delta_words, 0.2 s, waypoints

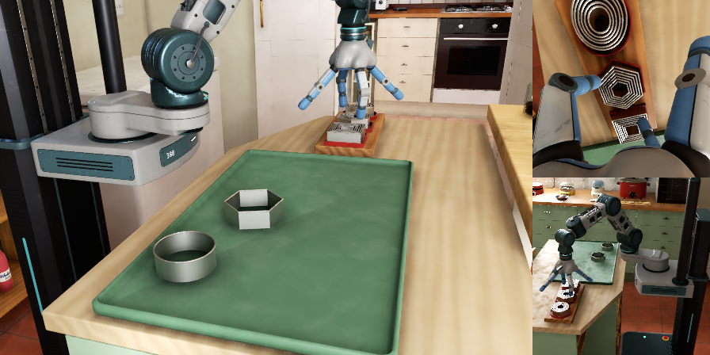R 200 298 1175, 1 100 0, 21 0 -98, 95, tips 0 -57 157, 124 0 138, 0 57 158, -123 0 139. Base. Camera 383, -1 38 93, 100 3 0

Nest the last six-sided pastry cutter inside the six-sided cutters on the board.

R left 24 up 4 near 45 tipleft 1 open 1t500500500i500500500m500501500r499500500 B500500500
